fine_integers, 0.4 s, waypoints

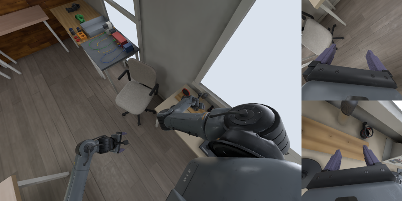R 100 -623 135, -31 -48 -82, -86 -22 45, 67. L 400 2 248, -8 -30 -95, -53 82 -22, 94. Base. Camera 199 -49 1046, 28 -35 -89, -78 -62 0
10025,-62288,13493,20793,-14593,303,6681,39998,246,24766,7979,-28450,4108,9400,0,0,0

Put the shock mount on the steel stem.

134,-68699,10752,17765,-18744,4335,7780,39987,232,24753,7980,-28453,4108,9400,-3,-10,0
